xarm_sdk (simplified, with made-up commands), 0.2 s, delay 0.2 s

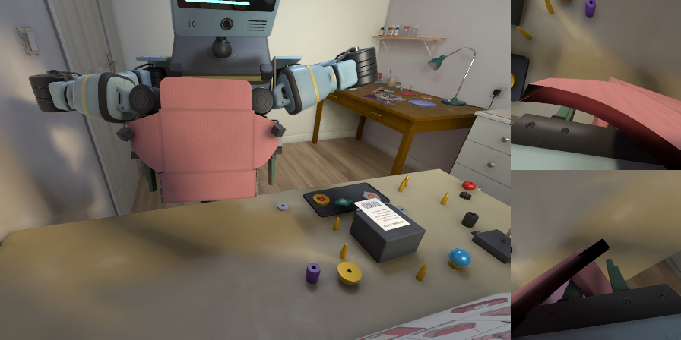R 549 -156 134, 37 5 -93, -21 -97 -14, 37. L 524 95 123, 40 -2 -92, 19 -98 10, 53. Base. Camera 1083 19 476, -86 10 -49, 10 99 2
right.set_servo_cartesian([549.4, -156.1, 134.1, -171.4, -20.2, -15.5])
right.set_gripper_position(287)
left.set_servo_cartesian([524.4, 95.0, 122.6, 173.6, -22.7, 13.7])
left.set_gripper_position(409)
base.move(0.0, 0.0, 0.0)

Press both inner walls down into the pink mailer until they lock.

right.set_servo_cartesian([572.0, -158.5, 84.9, -172.9, -11.1, -16.4])
right.set_gripper_position(276)
left.set_servo_cartesian([551.0, 99.2, 81.6, 176.7, -14.0, 11.6])
left.set_gripper_position(393)
